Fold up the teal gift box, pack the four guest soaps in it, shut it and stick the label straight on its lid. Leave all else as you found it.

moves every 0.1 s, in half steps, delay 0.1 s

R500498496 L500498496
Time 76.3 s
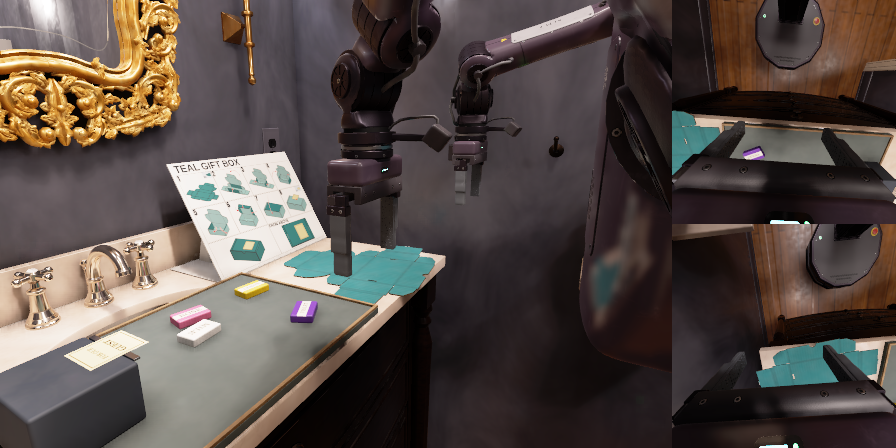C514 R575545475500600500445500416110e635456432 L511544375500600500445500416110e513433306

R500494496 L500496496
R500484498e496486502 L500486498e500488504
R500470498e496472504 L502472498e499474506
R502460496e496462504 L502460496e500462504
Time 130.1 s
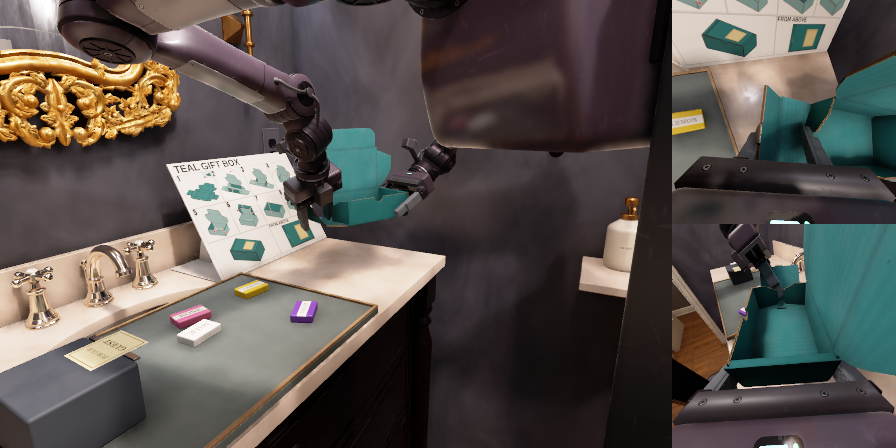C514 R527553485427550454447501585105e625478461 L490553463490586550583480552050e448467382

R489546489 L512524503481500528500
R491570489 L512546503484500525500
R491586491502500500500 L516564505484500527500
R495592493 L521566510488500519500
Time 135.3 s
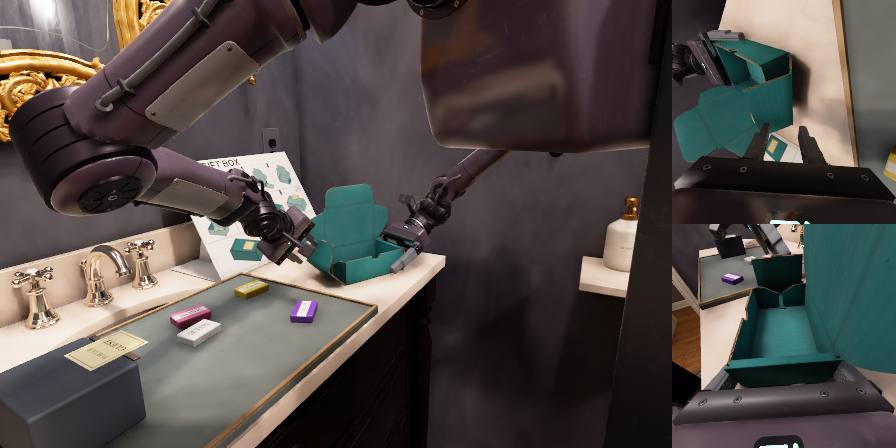C514 R525585483426549454447500585106e607497457 L484571465531557576436572472040e448507341

L526514522502488496500
L532502523504492502500
L534496523504494504500
L532494521503494506500
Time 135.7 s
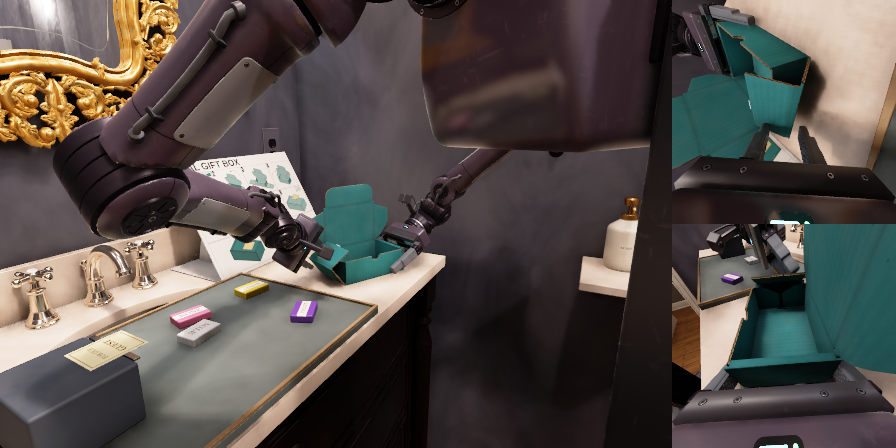C514 R525585483426549454447500585106e607497457 L489575470527554580446577466040e453513345

L528496519501494512500
L521500514490496527500
L511504511480496544500
L507508509475496552497e514494564
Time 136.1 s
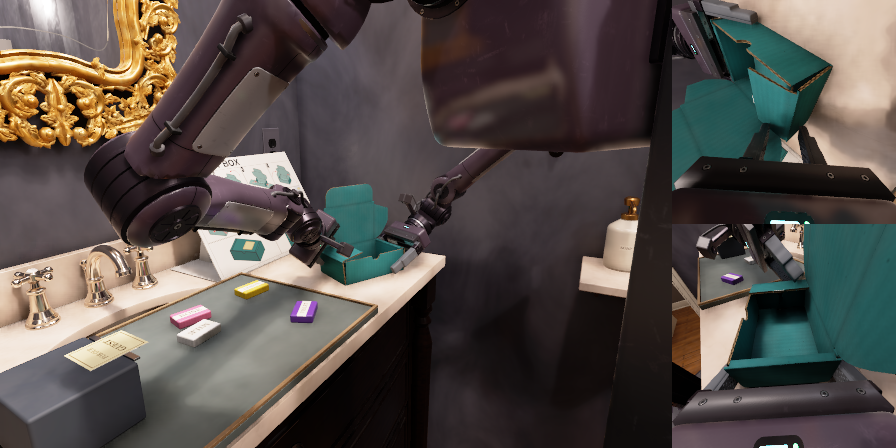C514 R525585483426549454447500585106e607497457 L495574475517558579439570462041e456515350

L505512507475496554496e520494570
L504514504475496554509e528496573
L502514504477496552500
L502516504480498548500
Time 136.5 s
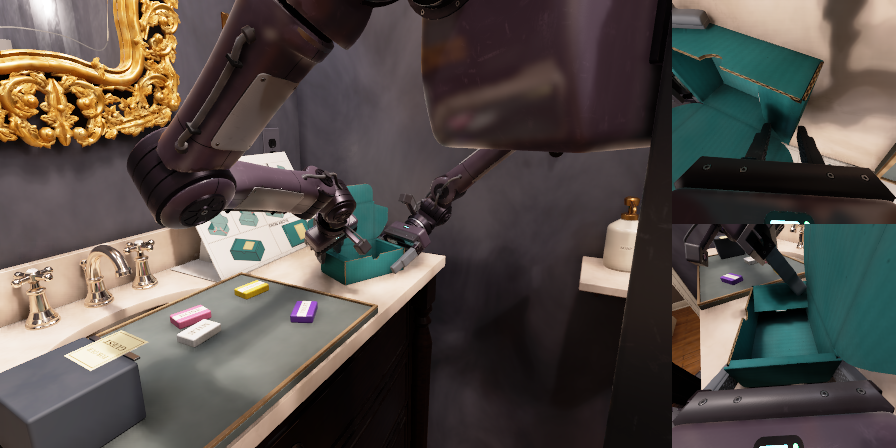C514 R525585483426549454447500585106e607497457 L496577477488573567420532450037e460514363

L500518504482500543500
L493520493495500532500
L484518478510500519500
L484512478511500507500
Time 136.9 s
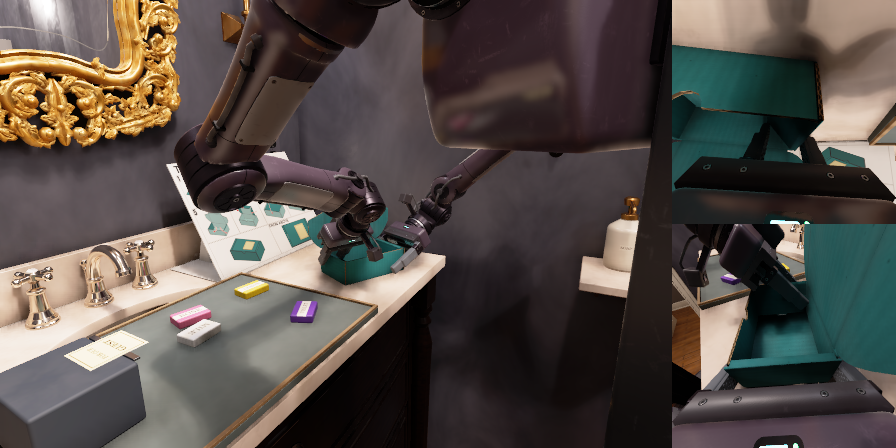C514 R525585483426549454447500585106e607497457 L495581477462571559415499447040e464511375

L489504487
hold
hold
R502498498500500500510 L500498498500500500467
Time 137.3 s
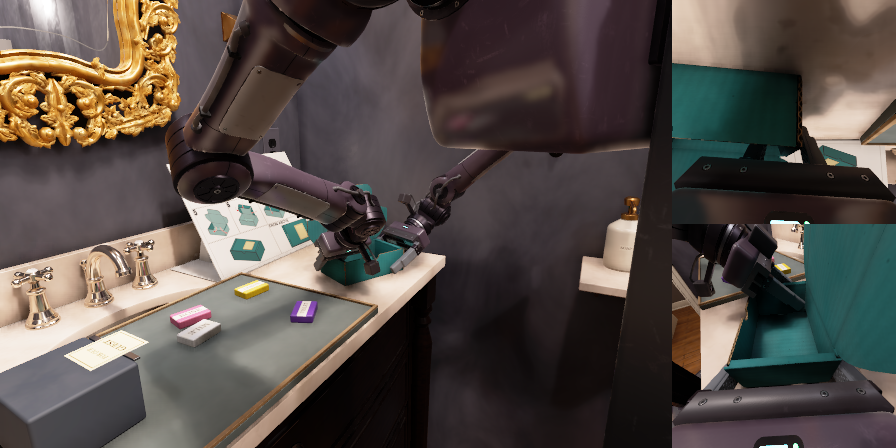C514 R525585483426549454447500585106e607497457 L494582475461568562415500447040e463510374

hold
hold
hold
hold
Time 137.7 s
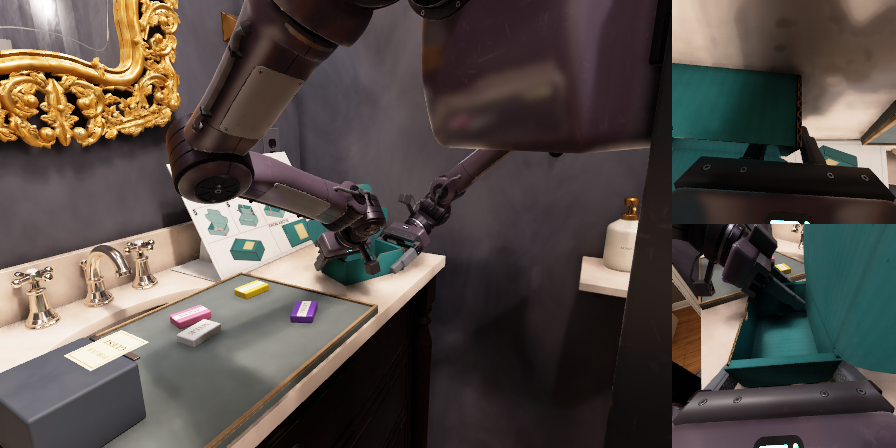C514 R525585483426549453447500585106e607497457 L494582475462568562415500447040e463510374

hold
hold
hold
R502498498
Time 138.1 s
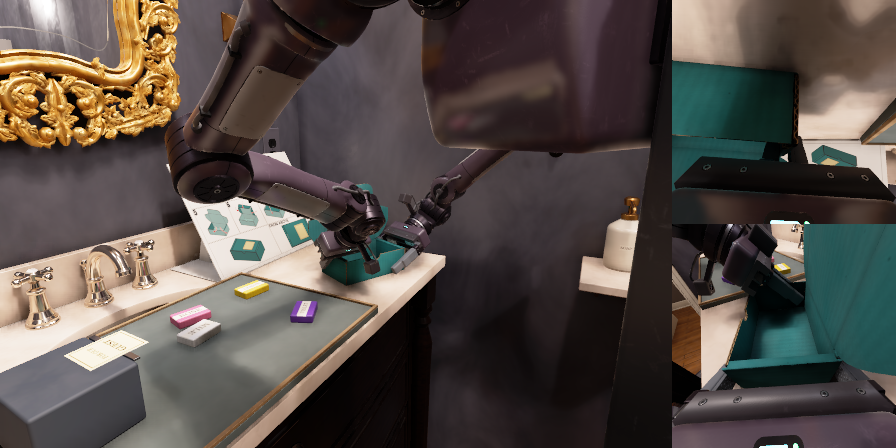C514 R525585483426549454447500585110e607497457 L494582475462568562415501447009e463510374

R512498503 L500502496500500502497
R519498510
R517498508 L500502496500500500500
R508498501
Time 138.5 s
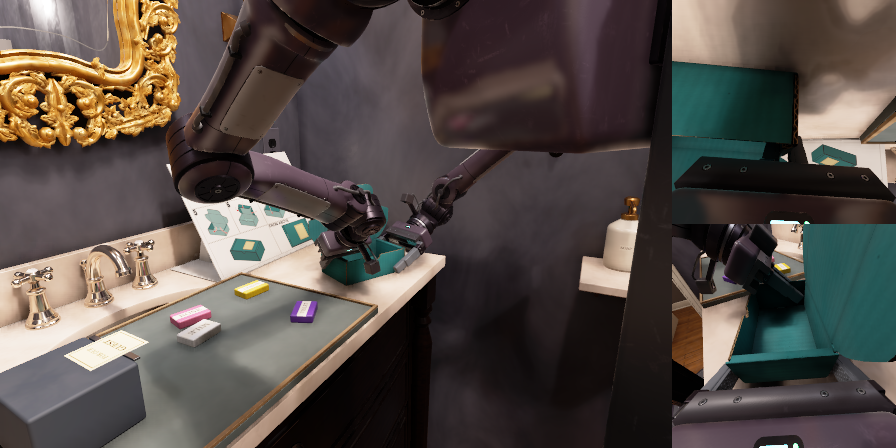C514 R527585485426549454447500585110e607497457 L493582475461568562415500447009e463510374

hold
hold
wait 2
L500510496
L500518498
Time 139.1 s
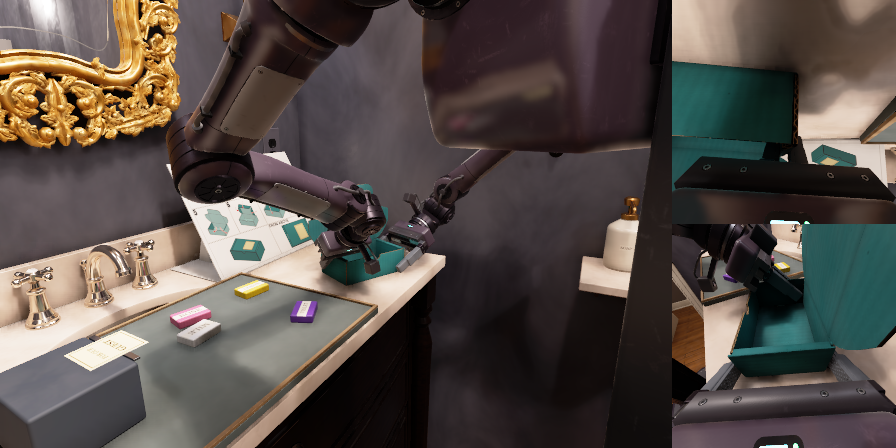C514 R528585485426549454447500585110e607497457 L494582475461568562415500447009e463510374

L500526496
L500532496
L500536496498502500507
L500538496
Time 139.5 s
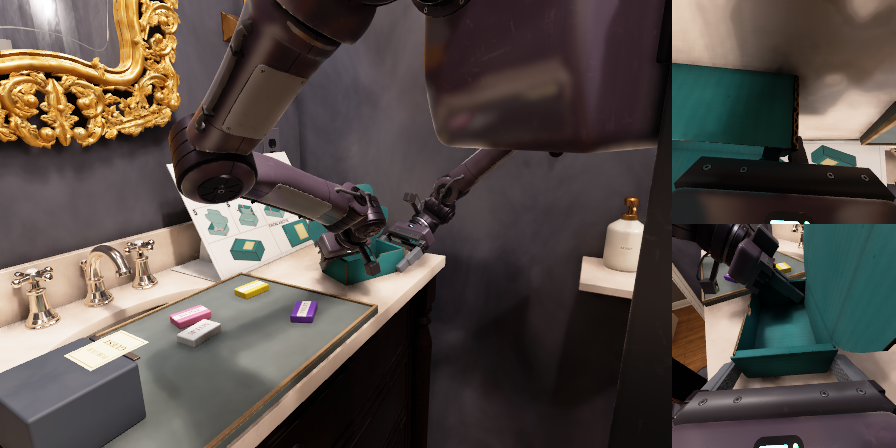C514 R528585484426549454447500585110e607497457 L493582475461568562415500447009e464510375

L500534496498500500507
L500528496
L500524498502500502500
L500524498
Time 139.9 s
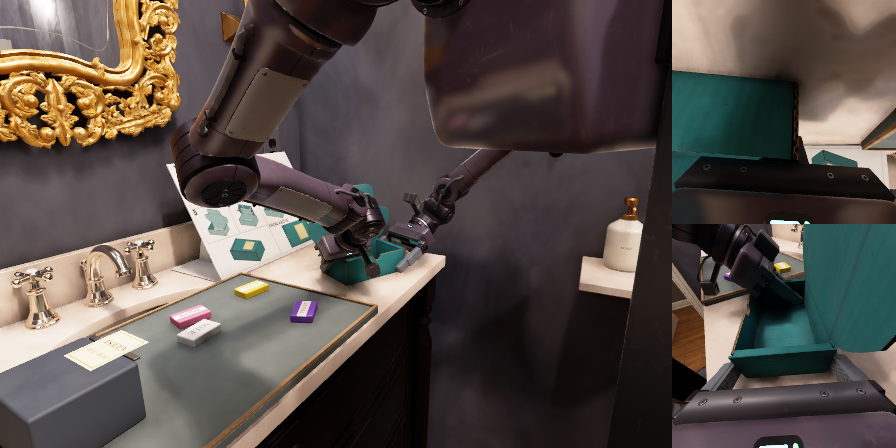C514 R528585485426549454447500585110e606497457 L494584475462570561415500447010e465512374

hold
hold
hold
hold
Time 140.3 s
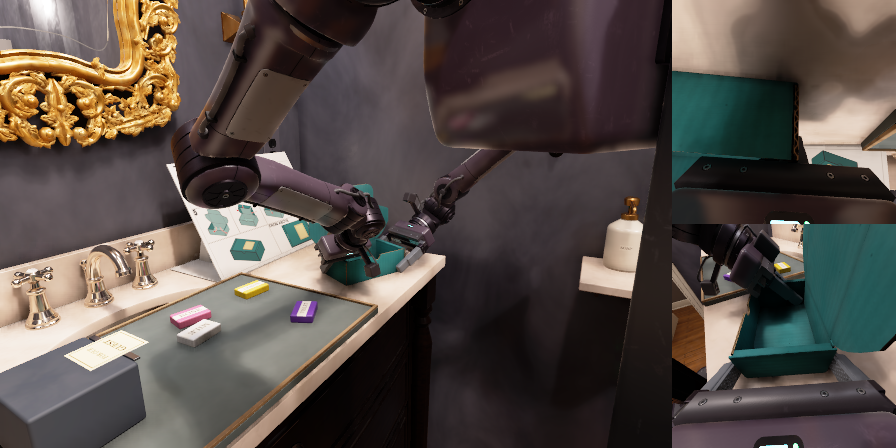C514 R528585485426549454447500585110e607497457 L494585475462570560415500447010e465512374

hold
hold
hold
R500500500500500500493 L498518498506500505540
L498514498506500505540
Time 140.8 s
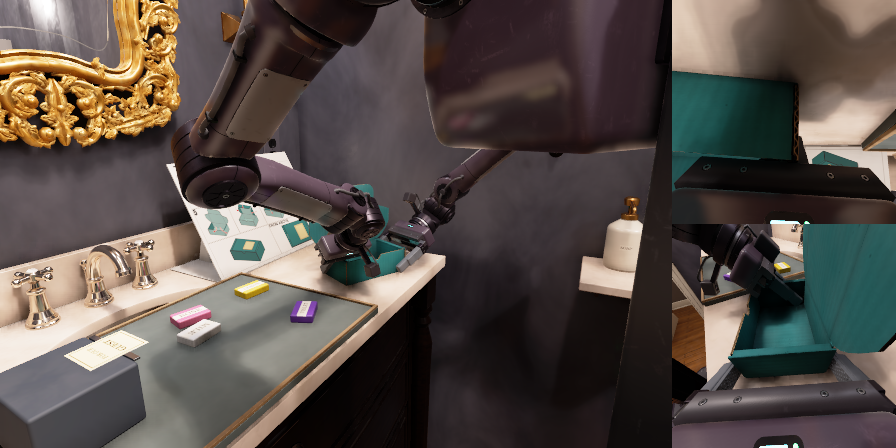C514 R528585485426549454447500585110e607497457 L494585475463570561415501447010e465512374

L498510498504500504540
L498506498506500505540
L498502498506500505540e499488512
L501496494504500502529e497490510
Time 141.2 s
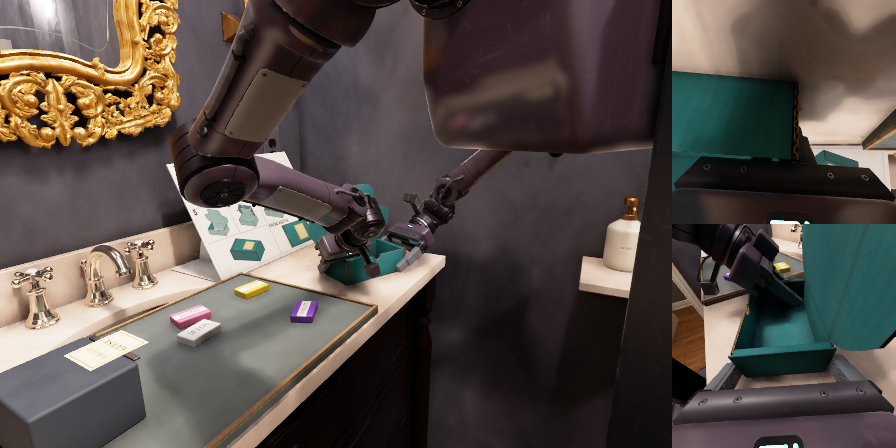C514 R528585485426549454447500585106e607497457 L494584475462570561415500447030e465512374

L507472485500500500500
L515444471496502500500
L520426458492516503500
L519426447485534511500
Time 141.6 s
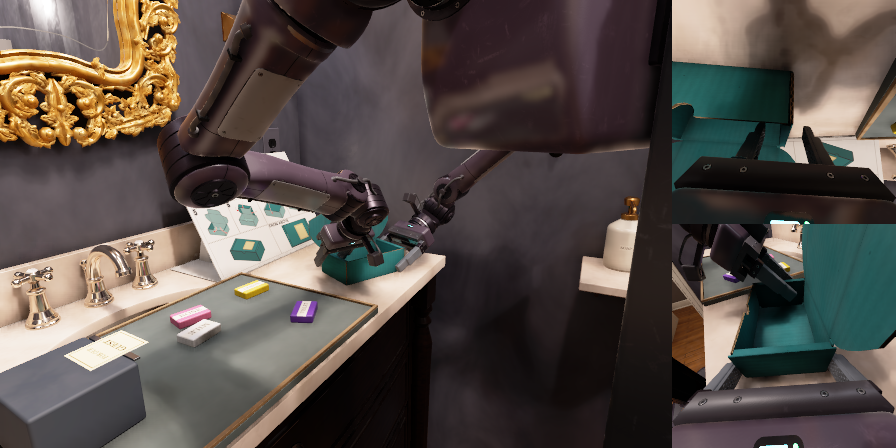C514 R528585485426549454447500585106e607497457 L496576471463571560414499449052e462511372

L502442454482556524500
L487464465479576536500e446450475
R498498496 L478478472480586540500e441430485
L478484472480588540500e447428485
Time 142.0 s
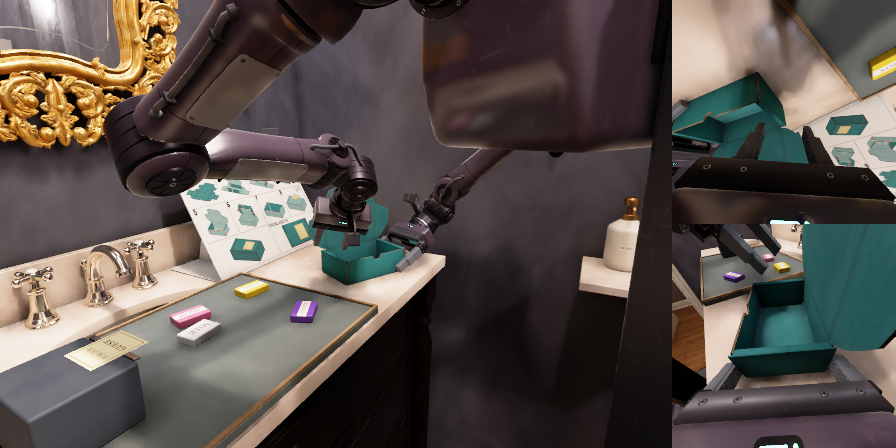C514 R528585485426549454447500585106e607497457 L496565462477574563403475495052e453506363

L479486470480588540500
L481486468480586540500
L483490462482586543500
L483492460484586543500
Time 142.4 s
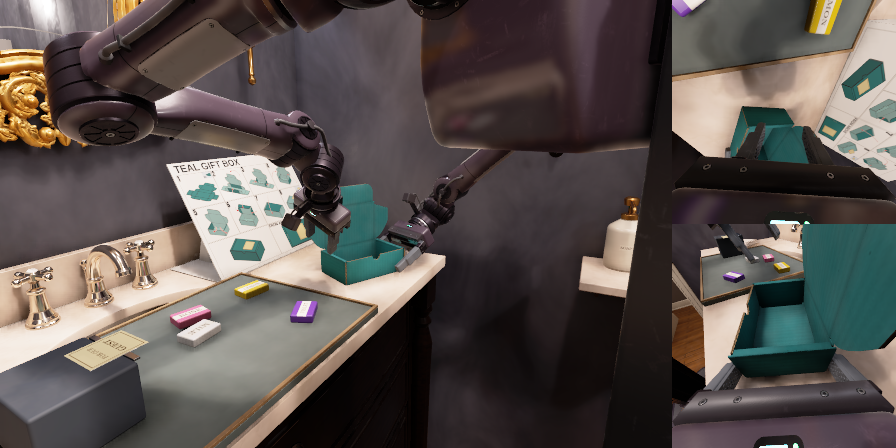C514 R528585485426549454447500585106e607497457 L491562456496579561433452557052e442491358

L484496456486586543500e481454486
L486500453490586545500e483456486
L489504449494586546500
L491508443496586546500
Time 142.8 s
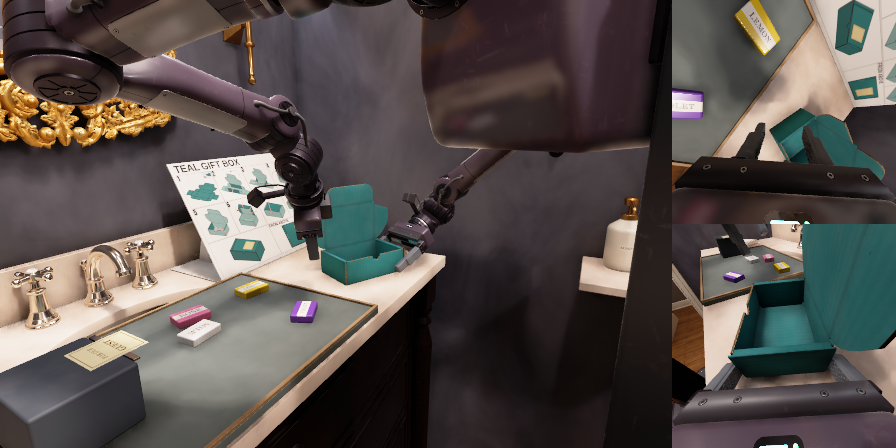C514 R528585485426549454447500585106e607497457 L488562446505585552500448585052e438481354

L491512439500586546500
L493512439502588546500
L493514439500588546500
L493514439500586546500e494482475
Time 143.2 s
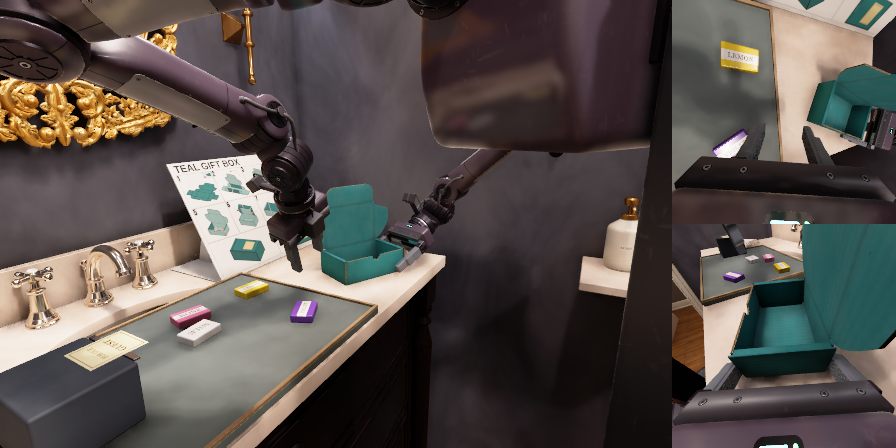C514 R528585485426549454447500585106e607497457 L486564433508588547568461562052e435476346

L493514439502586546500e494480473
L493512441502584544500
L495510449501572536500
L495508461499554528500
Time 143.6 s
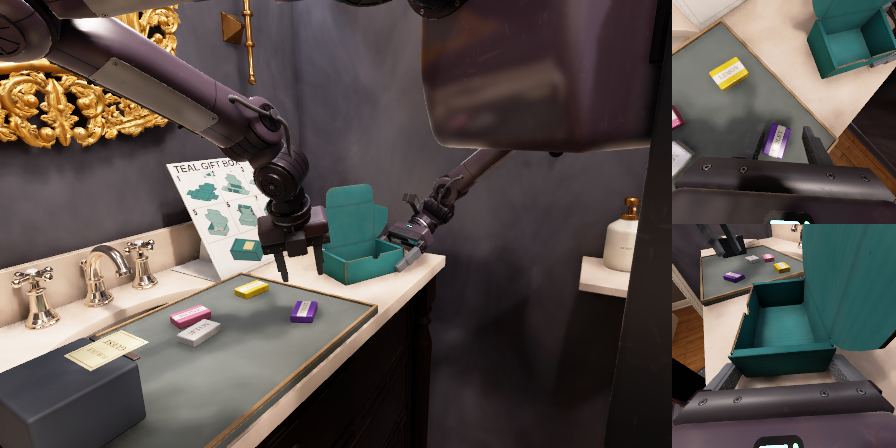C514 R528585485426549454447500585106e607497457 L485568419506590543600493500052e434472338

L498504480501528516500
hold
L502500498500502500500
hold
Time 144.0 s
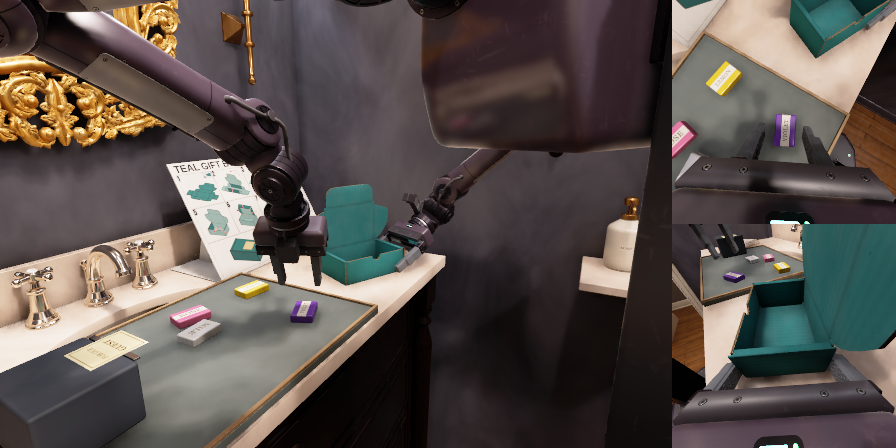C514 R528585485426549454447500585106e607497457 L484568417505591542599500488052e434472336

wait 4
R504498498
hold
hold
hold
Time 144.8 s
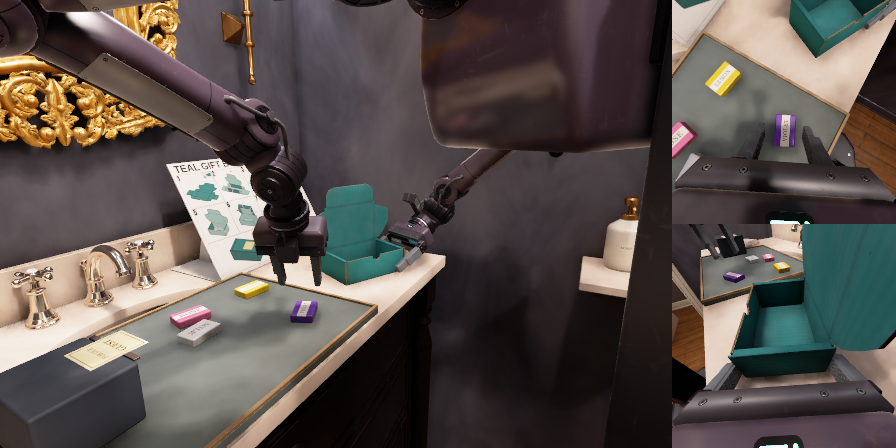C514 R528585485426549454447500585106e607497457 L484569417506591542599500487052e434472336

L502516496
L502536496500498500500
L503550494
L503552494500498502500
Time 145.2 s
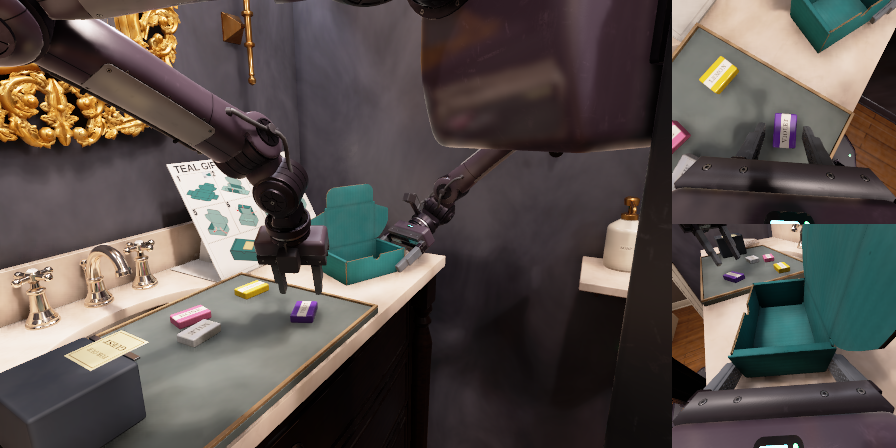C514 R528585485426549454447500585106e607497457 L484574417505591542599500488052e434473337

L505542494
L504528496
L502512496
L500502498
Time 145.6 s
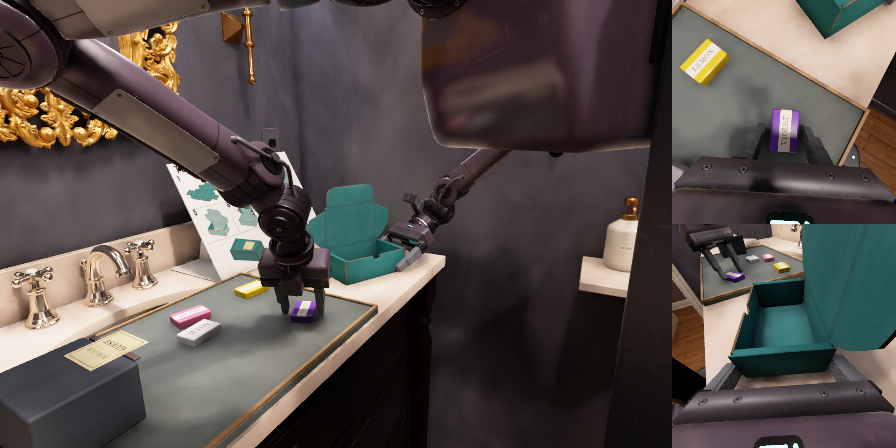C514 R528585485426549454447500585106e607497457 L485582416504591542599500489052e435478340

hold
hold
L500498498500498500484
hold
hold
